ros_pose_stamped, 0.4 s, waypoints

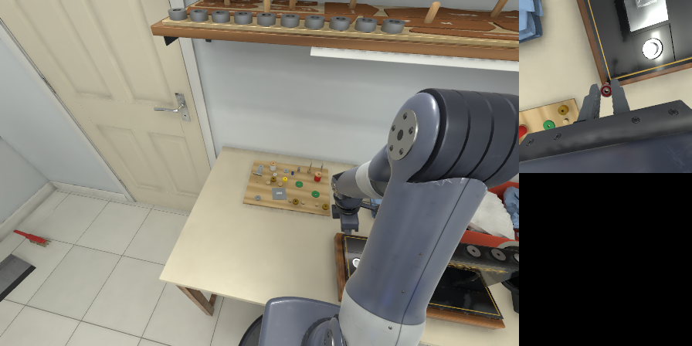R 412 -50 114, 1 -28 -96, -100 -4 0, 19. Base. Camera 18 169 766, 65 13 -74, 20 -98 0
pose: {position: {x: 0.4115, y: -0.0497, z: 0.1144}, orientation: {x: 0.713, y: -0.687, z: 0.102, w: 0.096}}
gripper: {position: 0.0194}
base: {forward: 0.0000, left: 0.0000, turn_left: 0.000}

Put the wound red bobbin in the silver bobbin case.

pose: {position: {x: 0.3367, y: -0.0874, z: 0.1001}, orientation: {x: 0.713, y: -0.687, z: 0.101, w: 0.099}}
gripper: {position: 0.0153}
